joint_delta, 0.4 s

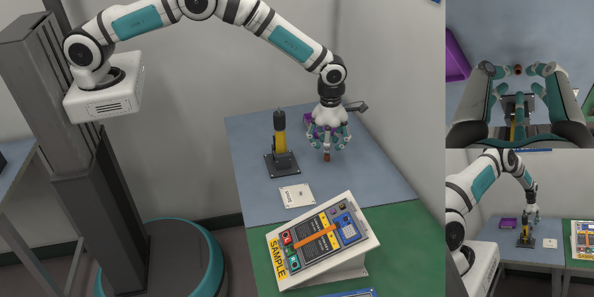R joints 13 67 63 0 50 138, 720 -148 74, 0 0 -100, -87 -49 1, 46, tips 0 -31 147, 29 -9 146, 18 25 147, -18 25 147, -30 -10 147. Torso joints 791. Camera 382 -1022 776, 1 80 -60, 98 -11 -14

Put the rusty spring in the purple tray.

R500520489500488500499i500500500m500500500r500501500l499500500
